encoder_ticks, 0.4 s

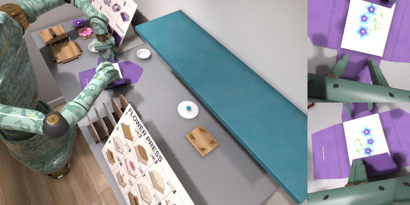R joints 98 13 -88 79 -98 79 -70, 536 68 35, -16 49 -86, 95 32 1, 0. L joints 100 59 -90 112 -113 85 -44, 517 229 28, 9 -27 -96, -95 -32 0, 51. Torso joints 188. Base. Camera 729 -614 870, 4 55 -83, 100 -1 5
3163,2198,1048,2948,935,2943,1254,0,3189,2722,1024,3319,761,3011,1543,51,188,0,0,2048

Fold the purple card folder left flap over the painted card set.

3159,2198,1046,2948,934,2940,1253,0,3306,2693,909,3269,646,3242,1433,0,188,0,0,2048
